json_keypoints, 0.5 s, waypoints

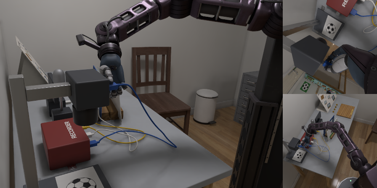R 347 -610 274, 92 39 -1, -1 -1 -100, 9, tips 11 26 105, 18 48 106, 3 47 106, -10 44 102, -23 42 92. Base. Camera 835 -462 445, -93 -14 -35, -16 99 4
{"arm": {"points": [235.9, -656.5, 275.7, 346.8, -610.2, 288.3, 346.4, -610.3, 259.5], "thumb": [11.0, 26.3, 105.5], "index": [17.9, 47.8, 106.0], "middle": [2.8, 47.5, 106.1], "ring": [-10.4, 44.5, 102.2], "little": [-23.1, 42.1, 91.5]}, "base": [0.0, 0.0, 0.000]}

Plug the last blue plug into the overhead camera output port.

{"arm": {"points": [239.3, -659.4, 277.1, 350.3, -613.3, 285.4, 350.0, -613.4, 265.4], "thumb": [17.9, 56.2, 91.5], "index": [16.9, 31.8, 98.9], "middle": [3.8, 39.5, 101.1], "ring": [-10.4, 41.5, 101.2], "little": [-23.1, 42.0, 91.5]}, "base": [0.1, -0.1, 0.000]}
